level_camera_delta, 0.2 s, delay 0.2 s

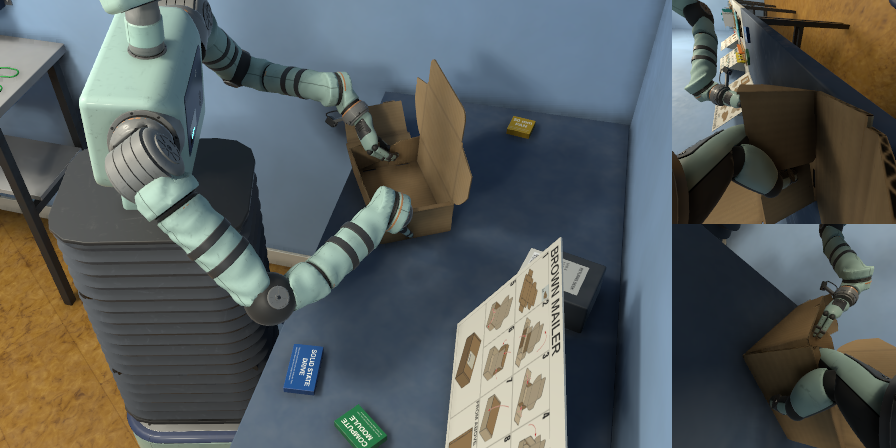R 101 1152 1136, 43 90 7, -18 1 98, 5, tips 11 31 104, 18 48 104, 4 50 104. L 80 1136 1366, 74 67 5, -6 -1 100, 0, tips 12 -33 103, 16 -43 105, 4 -41 104. Base. Camera 1173, -3 70 71, 100 4 0

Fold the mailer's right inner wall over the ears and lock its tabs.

R476499493499509524495t502515494i499491497m500498499 L504500500500500499501t499476488i501515492m501516488 B500500500
